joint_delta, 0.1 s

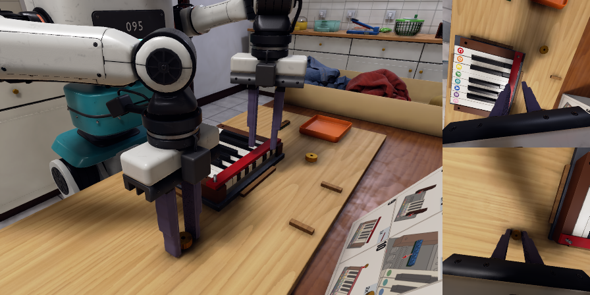R joints 99 40 -101 83 -83 85 -140, 532 -240 833, 0 0 -100, -4 100 0, 32. L joints 103 5 -96 65 103 -91 -8, 523 2 898, 0 0 -100, 93 38 0, 31. Torso joints 257. Base. Camera 767 -443 1145, -55 70 -46, 79 62 0

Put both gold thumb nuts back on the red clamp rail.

R500500500500500500500487 L513526472487521507689507
